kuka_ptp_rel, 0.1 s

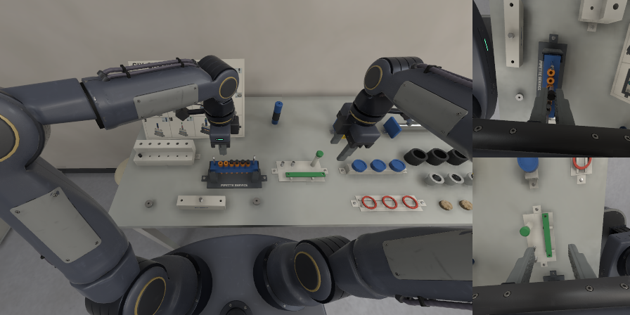R joints -5 -4 -12 106 -21 77 -87, 341 -332 977, 1 0 -100, -100 9 -1, 50. L joints -19 29 29 93 -28 79 -39, 382 -3 966, 0 0 -100, 100 -9 0, 10. Torso joints 404. Base. Head -6 55. Camera 43 -8 1407, 56 -5 -82, -10 -100 0

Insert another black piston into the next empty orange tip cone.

L: PTP_REL {A1 -0.03, A2 0.65, A3 -0.31, A4 1.10, A5 -0.51, A6 -1.50, A7 0.63}
L: GRIP(0.4)
